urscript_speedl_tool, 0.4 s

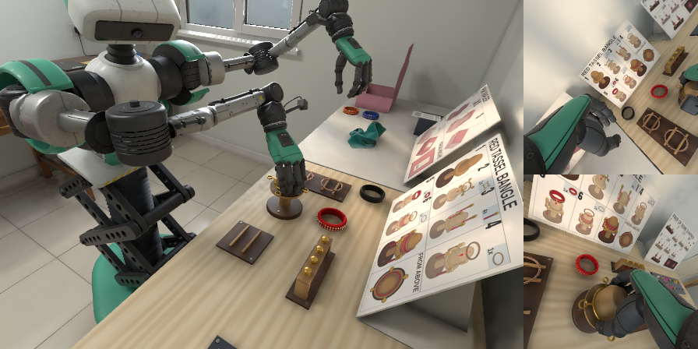R 91 415 608, 0 100 1, 51 1 -86, 63, tips 15 8 125, 21 87 126, 4 86 125, -12 81 122, -28 83 109. L 248 222 788, 0 100 0, -63 0 78, 23, tips 15 -28 124, 21 -66 125, 4 -66 125, -12 -67 122, -27 -69 109. Base. Camera 503, 3 55 84, 100 -6 0

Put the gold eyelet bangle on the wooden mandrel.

speedl(in_tool([0.000, 0.000, 0.000, 0.00, 0.00, 0.00]), a=5) # right
rq_move(78) # right
set_thumb([-0.001, -0.027, 0.000]) # right
set_index([-0.001, 0.019, 0.000]) # right
set_middle([-0.001, 0.015, 0.001]) # right
set_ring([0.000, 0.004, 0.000]) # right
set_little([0.000, 0.003, 0.000]) # right
speedl(in_tool([0.000, 0.000, 0.000, 0.00, 0.00, 0.00]), a=5) # left
rq_move(194) # left
set_thumb([0.000, 0.000, 0.000]) # left
set_index([0.000, 0.000, 0.000]) # left
set_middle([0.000, 0.000, 0.000]) # left
set_ring([0.000, 0.000, 0.000]) # left
set_little([0.000, 0.000, 0.000]) # left
set_base([0.000, 0.000, 0.000])
